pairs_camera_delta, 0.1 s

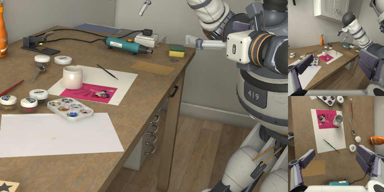R -67 -298 1369, -46 88 15, -87 -48 14, 112. L 148 -135 908, -51 -30 81, 86 -20 47, 120. Camera 478, 10 -92 -37

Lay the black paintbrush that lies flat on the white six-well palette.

R: position x=-17 y=+40 z=+16 rotation rx=+8.4 ry=-9.4 rz=-8.1 grip=-40 | L: position x=+0 y=+0 z=+0
